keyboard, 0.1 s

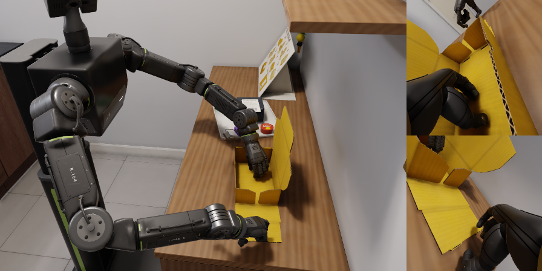R 135 780 611, 19 98 9, 88 -21 43, 28, tips 13 11 91, 13 67 92, 5 37 62, -8 34 56, -18 33 50. L 171 786 913, 7 100 3, -31 0 95, 31, tips 12 -16 105, 17 -59 105, 4 -60 105, -11 -61 102, -23 -62 91. Base. Camera 801, -1 56 83, 100 2 0

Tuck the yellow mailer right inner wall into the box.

R> w1 x1 L> x3
